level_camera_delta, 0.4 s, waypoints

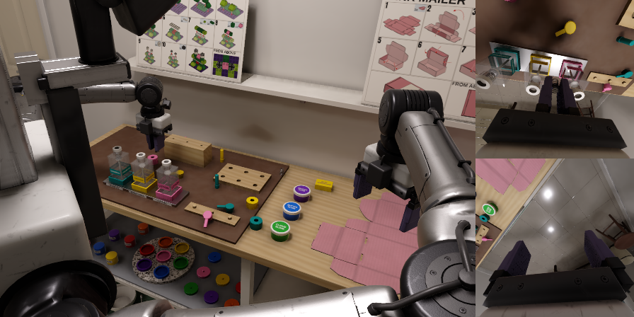R 261 401 528, 0 100 0, 50 0 -87, 94. L -247 558 1035, 1 100 0, 90 0 -43, 13. Base. Camera 728, 0 51 86, 100 -1 0

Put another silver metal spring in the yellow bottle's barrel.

R500500500 L453494486499499500497 B500500500
